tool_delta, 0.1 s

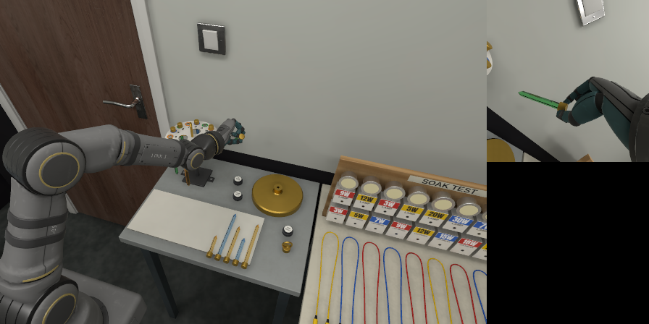R 0 561 693, 56 72 41, 31 -64 70, 3, tips 13 28 104, 13 53 104, 5 34 53. Base. Camera 847, 1 69 72, 100 -1 0

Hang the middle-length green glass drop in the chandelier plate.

R526551485496497470497t501511497i501489497m500500500 B500500500
